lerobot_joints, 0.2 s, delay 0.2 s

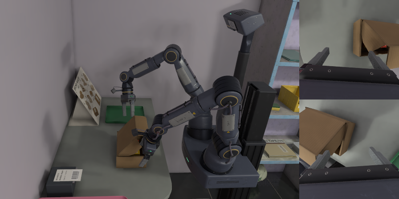R joints -13 36 -38 88 27 70 -53, 485 -240 153, -6 44 -90, 35 -83 -43, 110. L joints 3 18 11 121 -14 27 12, 431 134 148, 27 -31 -91, -9 -95 30, 110. Torso joints 507. Base. Camera 552 1126 908, -12 -90 -43, -99 10 7
{"right_j1.pos": -13.5, "right_j2.pos": 35.9, "right_j3.pos": -38.3, "right_j4.pos": 88.4, "right_j5.pos": 27.5, "right_j6.pos": 69.9, "right_j7.pos": -52.5, "right_grip.pos": 100, "left_j1.pos": 3.5, "left_j2.pos": 17.9, "left_j3.pos": 10.6, "left_j4.pos": 120.6, "left_j5.pos": -13.7, "left_j6.pos": 26.8, "left_j7.pos": 12.2, "left_grip.pos": 100, "t1.pos": 506.8, "forward.pos": 0.0, "left.pos": 0.0, "turn_left.pos": 0.0}

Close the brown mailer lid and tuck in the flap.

{"right_j1.pos": -7.6, "right_j2.pos": 46.8, "right_j3.pos": -32.7, "right_j4.pos": 66.2, "right_j5.pos": 24.7, "right_j6.pos": 92.3, "right_j7.pos": -56.4, "right_grip.pos": 100, "left_j1.pos": 1.8, "left_j2.pos": 10.8, "left_j3.pos": 12.0, "left_j4.pos": 121.9, "left_j5.pos": -12.4, "left_j6.pos": 30.9, "left_j7.pos": 13.4, "left_grip.pos": 100, "t1.pos": 506.7, "forward.pos": 0.0, "left.pos": -0.1, "turn_left.pos": 0.0}
